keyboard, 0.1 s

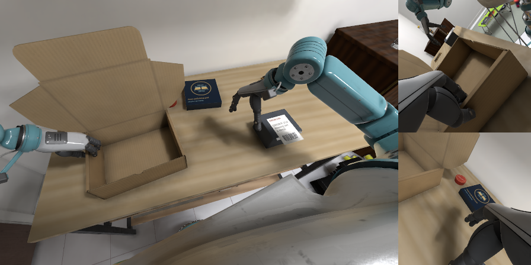R 146 394 324, 0 96 -27, -51 23 83, 96, tips 15 -12 123, 21 106 124, 4 106 125. L -342 449 221, -6 99 16, -94 0 -33, 5, tips 16 -35 124, 20 -55 126, 4 -55 125. Base. Camera 534, 0 83 56, 100 0 0

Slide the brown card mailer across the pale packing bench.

L> a15 s6 x5
